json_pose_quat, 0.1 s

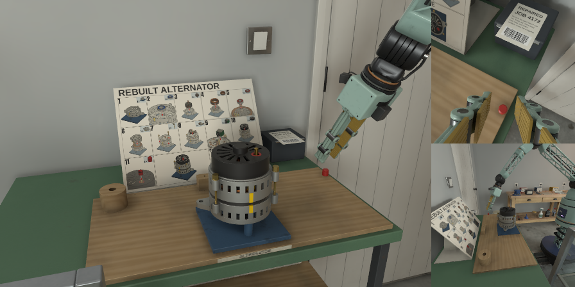R 1044 -47 90, 43 17 -88, 35 -94 -1, 42. Camera 245 492 470, 90 -23 -36, -26 -97 -2
{"arm": {"position": [1.044, -0.047, 0.090], "rotation": [0.048, -0.955, -0.173, -0.235], "gripper": 0.042}}

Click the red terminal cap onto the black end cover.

{"arm": {"position": [1.045, -0.048, 0.085], "rotation": [0.044, -0.955, -0.171, -0.239]}}
